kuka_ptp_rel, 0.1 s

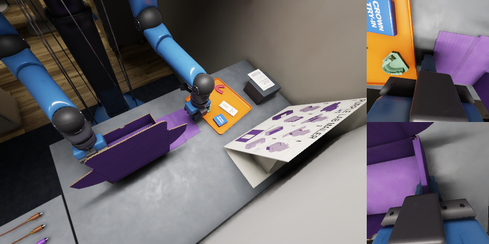R joints -13 -1 89 -5 -66 13, 507 -133 23, 40 0 -92, 2 -100 0, 13. L joints 8 11 76 0 -87 -7, 497 277 12, 0 0 -100, 2 -100 0, 0. Torso joints 829. Base. Camera 764 -6 678, -36 30 -88, 52 85 8

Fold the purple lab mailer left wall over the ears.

R: PTP_REL {A1 0.03, A2 -0.04, A3 0.05, A4 0.02, A5 0.00, A6 -0.03}
R: GRIP(0.0)
L: PTP_REL {A1 -0.35, A2 -0.07, A3 0.14, A4 -0.01, A5 -0.06, A6 0.35}
